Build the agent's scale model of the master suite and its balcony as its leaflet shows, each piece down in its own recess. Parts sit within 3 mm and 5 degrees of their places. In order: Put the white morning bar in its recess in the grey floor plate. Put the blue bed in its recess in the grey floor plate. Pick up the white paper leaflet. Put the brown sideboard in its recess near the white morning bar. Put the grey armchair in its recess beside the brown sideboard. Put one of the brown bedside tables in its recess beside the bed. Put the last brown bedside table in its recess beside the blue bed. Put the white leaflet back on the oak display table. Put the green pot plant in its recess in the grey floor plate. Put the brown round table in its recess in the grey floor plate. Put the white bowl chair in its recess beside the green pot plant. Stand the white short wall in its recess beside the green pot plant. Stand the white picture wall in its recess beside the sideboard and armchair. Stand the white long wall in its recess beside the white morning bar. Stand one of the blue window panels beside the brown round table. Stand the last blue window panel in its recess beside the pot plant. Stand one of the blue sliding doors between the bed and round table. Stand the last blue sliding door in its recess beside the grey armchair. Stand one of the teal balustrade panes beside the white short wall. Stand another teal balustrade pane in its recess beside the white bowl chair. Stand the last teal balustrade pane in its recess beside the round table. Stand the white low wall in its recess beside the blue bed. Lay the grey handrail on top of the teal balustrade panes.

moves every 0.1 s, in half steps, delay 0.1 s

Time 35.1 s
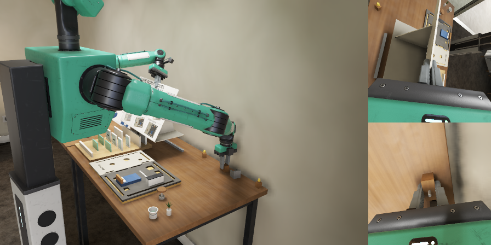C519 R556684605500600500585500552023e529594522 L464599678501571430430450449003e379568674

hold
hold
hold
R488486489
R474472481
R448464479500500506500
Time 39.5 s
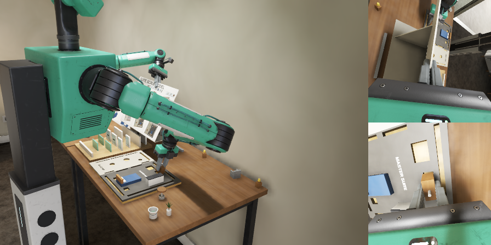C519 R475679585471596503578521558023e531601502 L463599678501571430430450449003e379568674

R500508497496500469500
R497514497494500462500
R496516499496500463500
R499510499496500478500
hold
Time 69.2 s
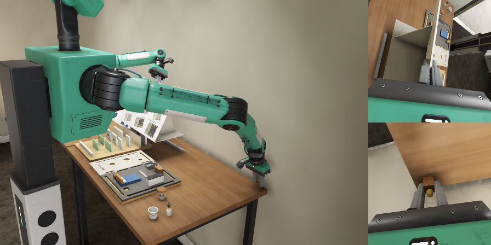C519 R593684567521597514445500584021e541575494 L464599678501571430430450449003e379568674

R456462489500512500500
R422462485496524502500
R402468485494530503500e503476473
R393476486494530503500e500490473
R390482483494530503500e501490484
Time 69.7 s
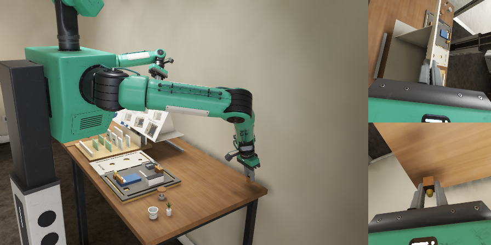C519 R576675564523597507461502592021e542567486 L464599678501571430430450449003e379568674

R390484483494530503500e501488499
R389488482496530504500e500496503
R388486483496530504500e500496506
R388486483496530504500
R389486485496530504500
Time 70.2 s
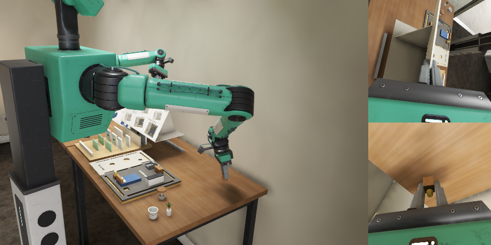C519 R546672559521598497488506599021e542564484 L464599678501571430430450449003e379568674

R389486485495532506500
R389486482495532506500
R390486483497530506500e498508528
R389484485497528506500
R389484485497530506500
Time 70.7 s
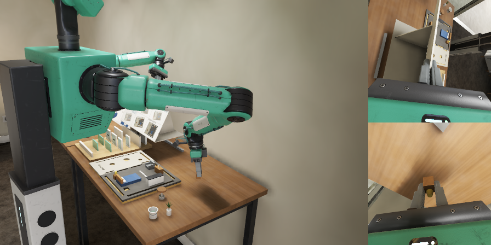C519 R516668555514598488517510598021e542567489 L464599678501571430430450449003e379568674

R389486485497530506500
R390488483497530506500
R389486485497530506500
R389486485497530506500e493526543
R389486485499530507500e489526547
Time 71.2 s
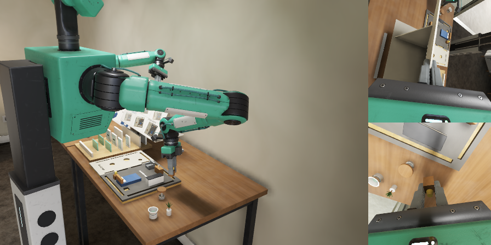C519 R485664551506598482544513589021e540574499 L464599678501571430430450449003e379568674

R389486485499530507500
R389488485499530507500
R389494485499530507500
R393504486499530507500
R408524488500530506500
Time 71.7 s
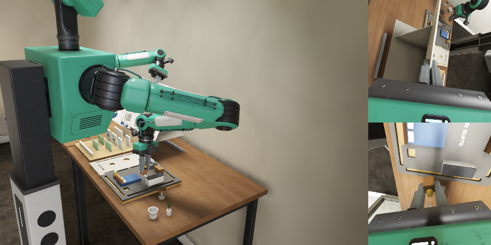C519 R455662547495598481566518573021e534588512 L464599678501571430430450449003e379568674

R427544490500528506500e472562518
R457548493502522504500
R483538495503512503500
R496520496501506501500
R498506496
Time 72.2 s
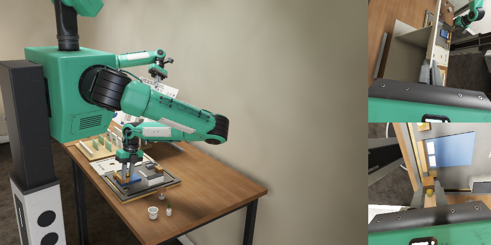C519 R441673545488598483578520559021e529599514 L463599678501571430430450449003e379568674

hold
hold
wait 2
R501500499
hold
hold
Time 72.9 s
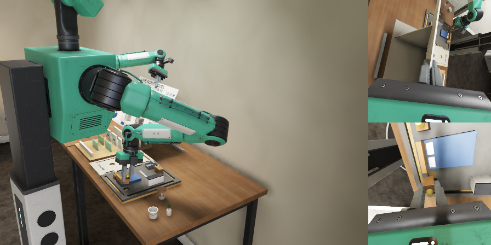C519 R441673545488598483579520558021e529599514 L464599678501571430430450449003e379568674

R500498497
hold
R500502497
R501514496
R501524496497498500500
R501524499
R500518500
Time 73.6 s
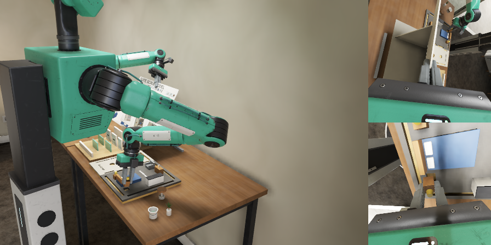C519 R442677545488598482578521559021e528601513 L464599678501571430430450449003e379568674

R500512497
R498510496
R500506497
R503502497
R506500497
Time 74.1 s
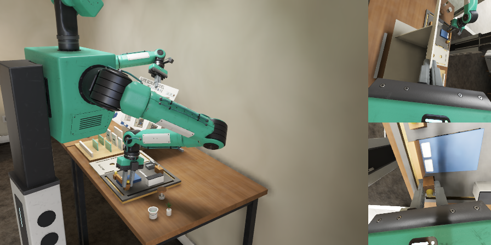C519 R442680545488598482578521559021e528602513 L463599678501571430430450449003e379568674

R506502497500500497500
R503504497499500483500
R501506499496500469500
R497510500494500462500
R497514500494500465500e455516575
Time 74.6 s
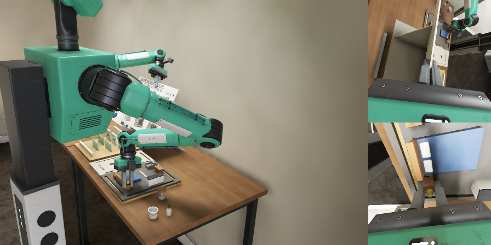C519 R442681545503598480580510559021e525604519 L463599678501571430430450449003e380568674

R499510501496500478500e471510546
Re489504515
hold
hold
R501500499501502499513
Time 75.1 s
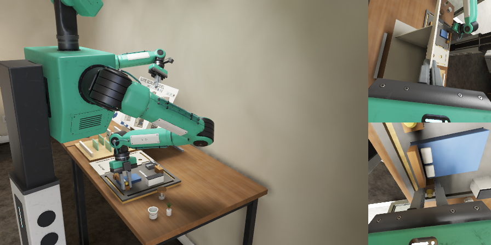C519 R442682545516596477581500559021e518607529 L464599678501571430430450449003e380568674

hold
hold
hold
R498492496 L500492494
R498458496 L507472487
